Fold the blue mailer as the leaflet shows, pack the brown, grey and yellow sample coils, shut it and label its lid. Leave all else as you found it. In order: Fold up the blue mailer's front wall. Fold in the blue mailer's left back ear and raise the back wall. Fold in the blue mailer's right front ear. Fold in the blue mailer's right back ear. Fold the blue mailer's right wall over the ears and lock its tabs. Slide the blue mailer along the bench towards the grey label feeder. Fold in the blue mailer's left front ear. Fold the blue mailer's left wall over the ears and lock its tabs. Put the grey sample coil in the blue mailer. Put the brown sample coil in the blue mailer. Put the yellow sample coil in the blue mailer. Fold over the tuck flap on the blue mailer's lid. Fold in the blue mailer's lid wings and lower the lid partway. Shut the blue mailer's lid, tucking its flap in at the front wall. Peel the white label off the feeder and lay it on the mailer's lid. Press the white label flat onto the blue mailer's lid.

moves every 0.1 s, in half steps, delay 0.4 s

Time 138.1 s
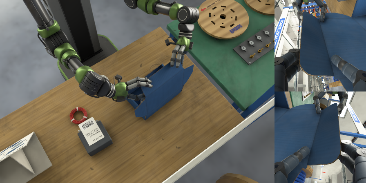C566 R511745366599510514503410543043t500470645i512530647m488529647e405751430 L542745392471510405543590496043t500530645i512470646m488471647e493753503

R494534510437506506500 L490534507496494437500i500504500
R496532509445504506500i500497499 L492532506498496445500t500501500
R498522505462502504500i500497499 L495522503498496462500
R499508503489502501500 L496508502499498489500
R503484494538498496500 L504486495502502538500
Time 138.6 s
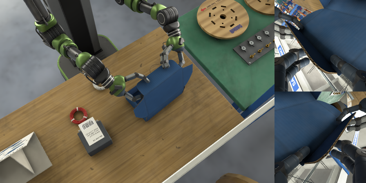C566 R509751370598518500509452588042t500470645i512530647m488529647e397757444 L538751395484517403588548494042t500529645i512470647m488471647e480759514

R508466485581496491500 L511466490504506581500
R510458484597494492500 L514458488508506597500
R506464486595496495500 L513464491512504595500
R501470488588496499500 L512470496514504587500
R494472489580496501500i500499500 L513472502514504578500
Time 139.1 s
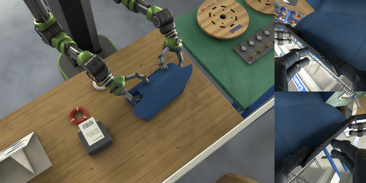C566 R509751369599517501508447585041t500470645i512528646m488529647e398757443 L539751394483516403585553494042t500530645i512472647m488471647e480758513

R481480481555496501500 L522480516509504552500i500500499
R466488470i500501500 L533488528506502524500i500499500
R455494465 L543494539
R451494463496498502500 L544494540501502497500i500499500
R456498464480492506500 L542498537503508480500
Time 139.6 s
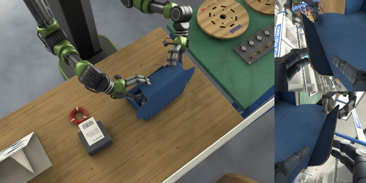C566 R510744366599510512505406535041t500470645i512527646m488529647e405751430 L542744394472510405535594499041t500530645i512473647m488471647e494753503

R463500468464484512500 L538500530506516463500
R468502469453478518500 L536500526511522451500
R468500469450476522500 L536500526512524446500
R467500468450476522500 L536500526513524448500
R470500468451476523500 L535502524515524447500
